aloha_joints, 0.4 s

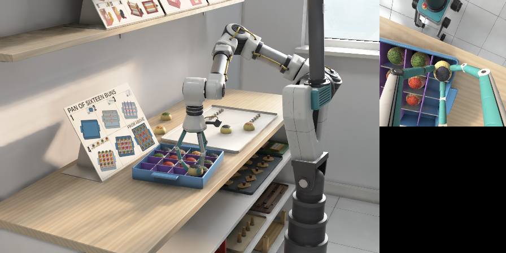R joints 122 -12 -99 107 112 -69 24, 340 256 67, 0 0 -100, 2 100 0, 40, tips 0 -27 199, 23 13 199, -23 13 199. Torso joints 286. Base. Camera -609 1709 821, 53 -79 -33, -83 -55 0
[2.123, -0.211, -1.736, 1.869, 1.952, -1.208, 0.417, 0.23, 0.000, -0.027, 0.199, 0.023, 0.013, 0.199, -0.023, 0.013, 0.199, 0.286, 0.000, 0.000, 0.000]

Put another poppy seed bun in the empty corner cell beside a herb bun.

[2.103, -0.218, -1.763, 1.878, 1.923, -1.186, 0.430, 0.23, 0.000, -0.028, 0.199, 0.024, 0.013, 0.199, -0.024, 0.013, 0.199, 0.287, 0.000, 0.000, 0.000]
